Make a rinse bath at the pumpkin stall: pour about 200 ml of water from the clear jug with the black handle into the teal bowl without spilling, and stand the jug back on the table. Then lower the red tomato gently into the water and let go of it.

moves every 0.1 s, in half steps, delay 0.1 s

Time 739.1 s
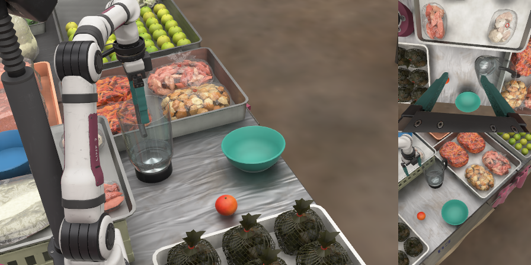C535 R450683535500600500471500596080

hold
R501500503500498500500
R503502505500494500493
R507506513503486499500
R509512519505480497487
R513516525505472497500
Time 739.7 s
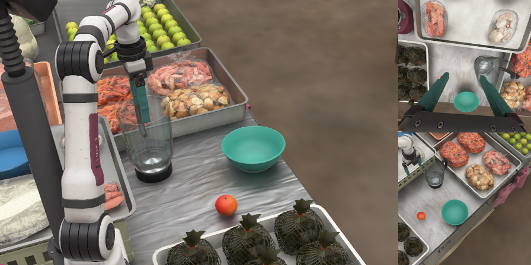C535 R450684536500600501466499594073

R514516529505468497493
R515516532508464496500
R516518534508464496493
R516518534508464496500
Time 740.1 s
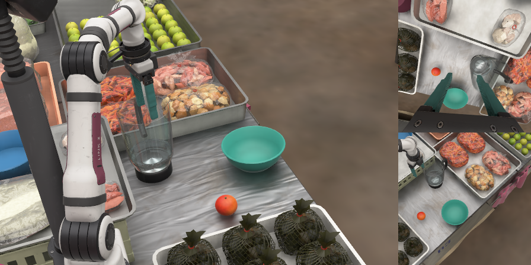C535 R453687542501600504446497584060

R516518534508464496494
R515518532508464496500
R515518534508464496495
R515516532508466496500
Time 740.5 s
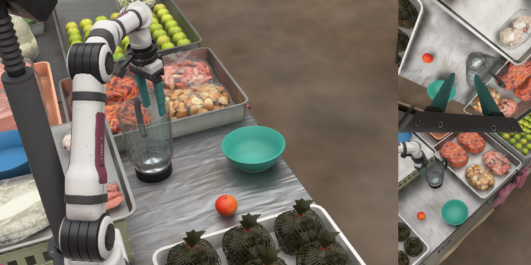C535 R457691549502600509426495568047

R513514527508470496500
R510510522505478497500
R508506515503486497500
R504504508503492499500
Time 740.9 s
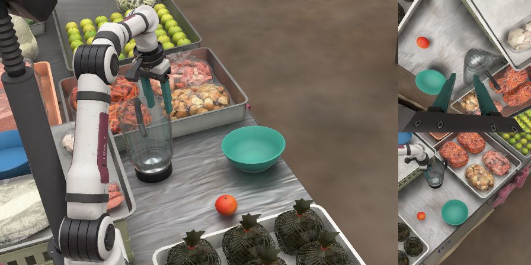C535 R459694554502599514414495551042

R501502503502496501497
R499500502500498500497
R500500500500500500497
R500500500
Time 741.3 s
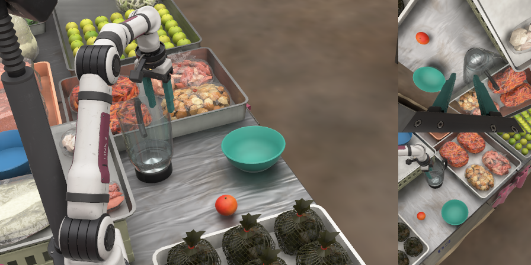C535 R460694555502599515412495547039

hold
hold
hold
R500506500
R501514503
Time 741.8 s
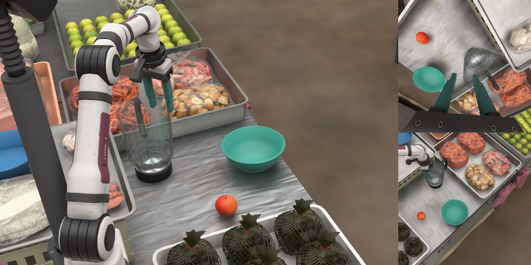C535 R460694555502599515412494547039

R501526504
R503538505500500500497
R502548507
R501556509
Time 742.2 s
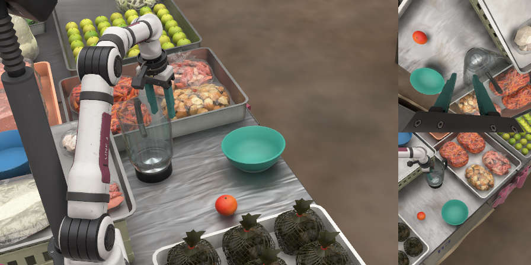C535 R460701556501599514412494547039

R501560509500500500497
R501562509501500498495
R501556509
R500546508
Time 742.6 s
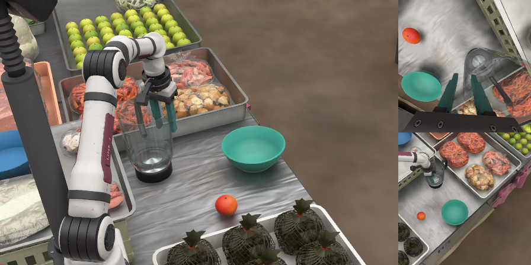C535 R460713558502599514412495547031

R501534504
R501520503
R501510503
hold
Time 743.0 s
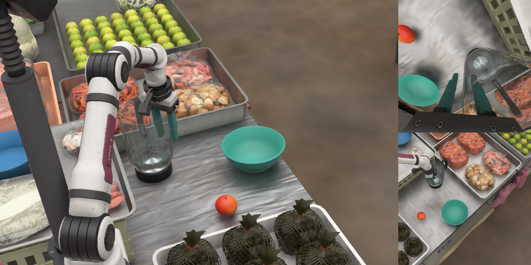C535 R461719559502599515412495547031

R500500500
R500500500500500500469
R500500500
hold
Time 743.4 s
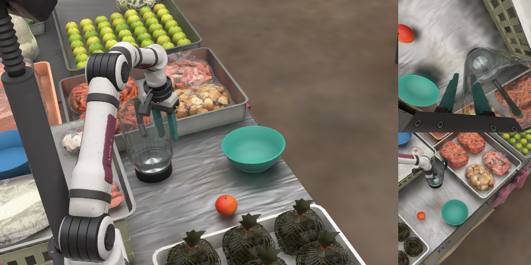C535 R461719559502599515412495547028

hold
hold
R500500500500500500500
hold
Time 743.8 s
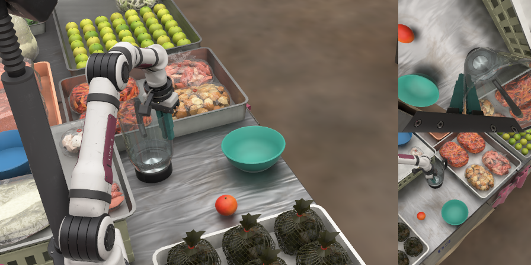C535 R461720559502599515412494547005

hold
R503492499
R508484500499498497500
R518470502497498495500
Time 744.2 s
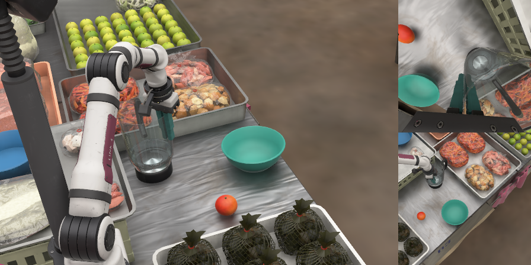C535 R461719559502599515412495547005

R527460506499496496500
R541448509500494494500
R554432509499494489500
R568428509497492484500
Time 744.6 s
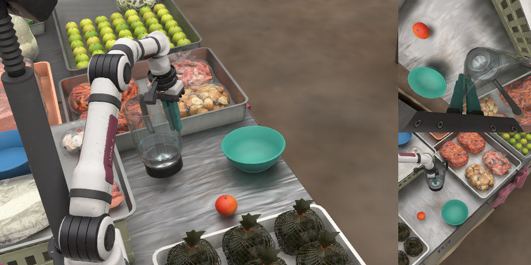C535 R468712559510599509410505544005

R578430512495490482500
R587436510496488478500
R590438507497488476500
R594442502495488475500
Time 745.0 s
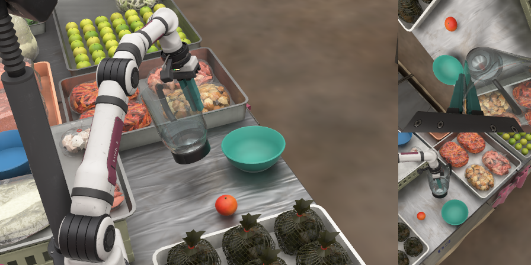C535 R484699561525597504409522536005

R594448500493488475500
R597454499494486473500
R597462497494486471500
R597472497494486471500
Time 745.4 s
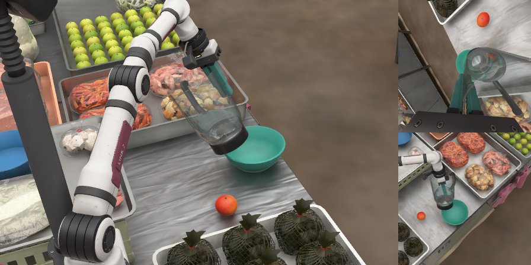C535 R501691560541591501412539527005

R599480498494486471500
R599492499494486471500
R596502503494486471500
R588516507494486473500
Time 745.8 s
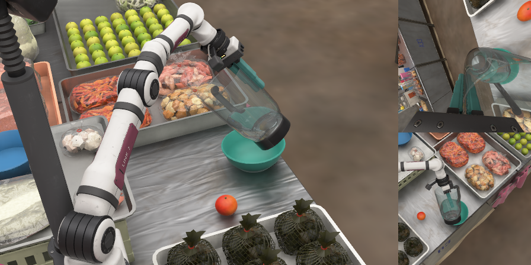C535 R524689560563578503423562516005

R582526511496486474500
R571534514495488475500
R558538516495490477500
R541536515497492482500
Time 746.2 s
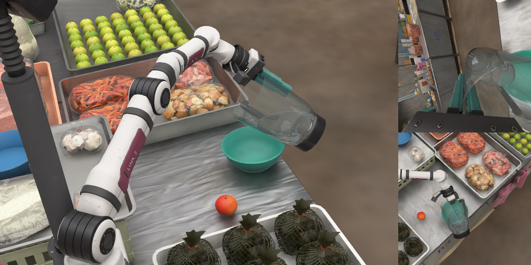C535 R541696563576564506436576507005

R531530516498492485500
R518520510499494491500
R510510509498496493500
R503502505
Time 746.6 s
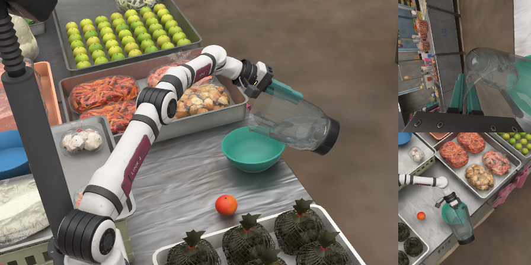C535 R547703565582557509443582504005

R501496504
hold
R500494500501498496500
hold
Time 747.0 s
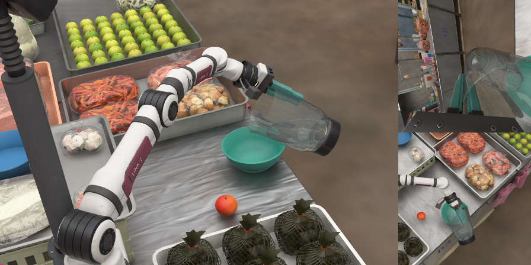C535 R547703566582557509443582503005

hold
hold
hold
R499492504499500496500
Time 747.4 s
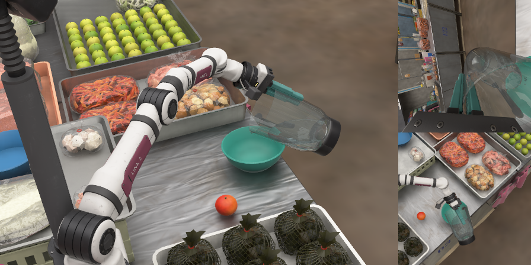C535 R547703566582556510443582503005

R498492506500500492500
R497494510500500487500
R495500509498500485500
R494500506498500485500
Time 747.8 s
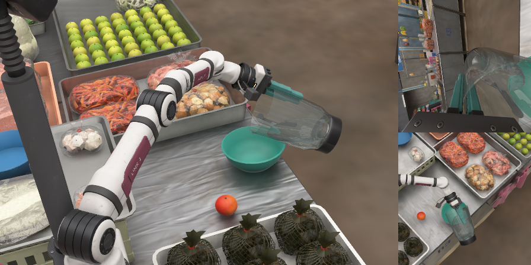C535 R547703567585551509448586502005

R497500503500500485500
R497494501500500487500
R502488501500500487500
R502486501500500487500
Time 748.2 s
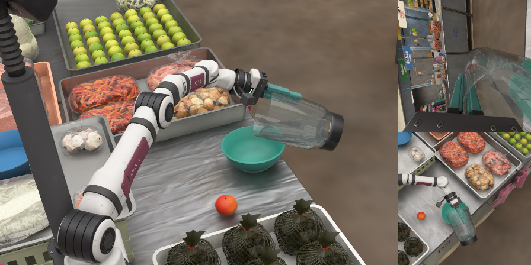C535 R547704567590544509456590503005

R502490501499500489500
R500498500499500491500
R502504501499500491500
R503504499499500491500
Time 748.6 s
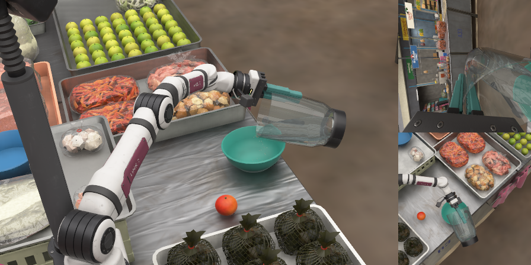C535 R547703567592537509462593502005

R500500500500500492500
R498496499500500492500
R497494501499500491500
R496494501499500491500
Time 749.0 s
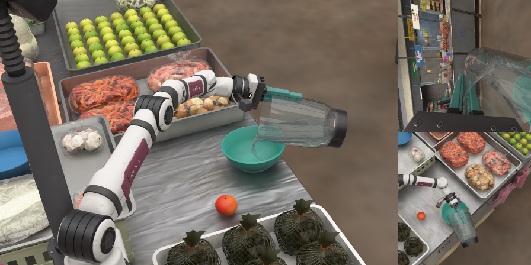C535 R547704567594533509466594502005

R496492501500500492500
R496494501500500492500
R494494500500500494500
R494494500499500489500
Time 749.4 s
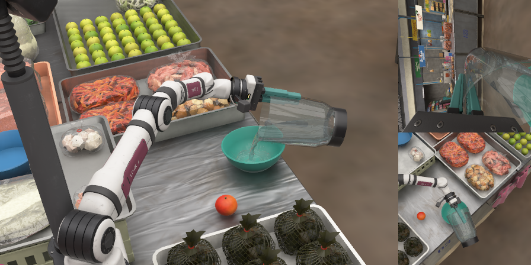C535 R547704567595530509470595502005

hold
R496494501500500494500
R496494501500500494500
R496494501499500491500
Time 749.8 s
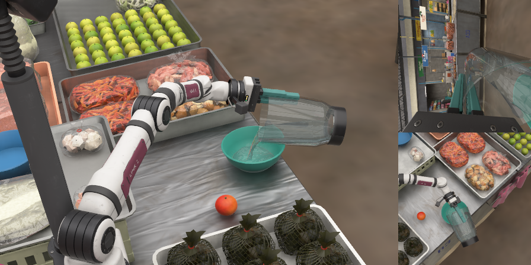C535 R546703568596526509474596502005

R496494501
R496494501500500494500
R498494499500500494500
R498494499
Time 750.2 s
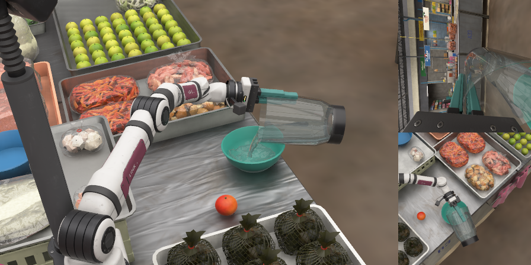C535 R545703568597524509476597501005

hold
R497494501500500494500
hold
hold
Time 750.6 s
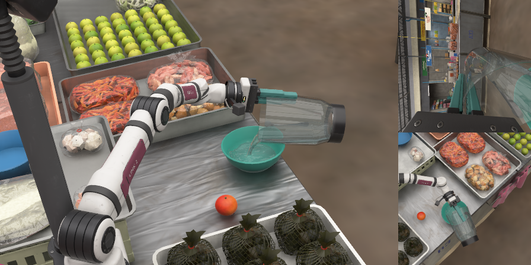C535 R545703568597522509478598501005

R500496500
R503498499500500500500
R506500500499500502500
R513500500500500508500
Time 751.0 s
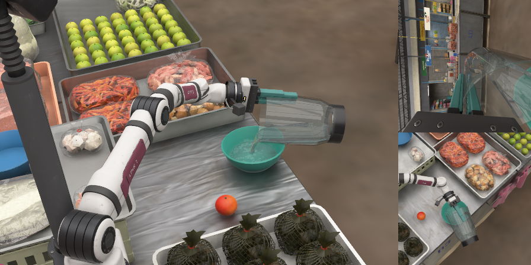C535 R545703567597524509476597501005

R515500498502500515500
R509496499502500521500
R500494500501500523500
R501488498503500524500
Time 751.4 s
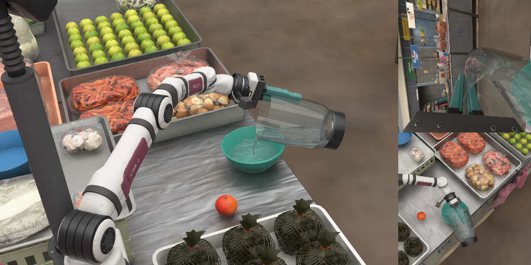C535 R547704567591540509460592501005

R504486495504500522500
R506490494503500516500
R505498491501502511500
R504500495
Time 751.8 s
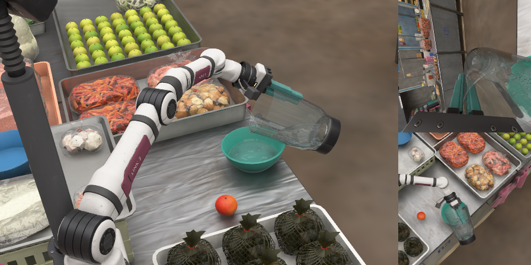C535 R547703566583555510444583503005

hold
hold
hold
hold
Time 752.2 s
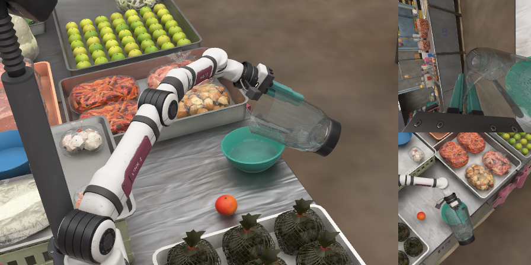C535 R547704565582556509443582503005

hold
hold
R499494502
hold
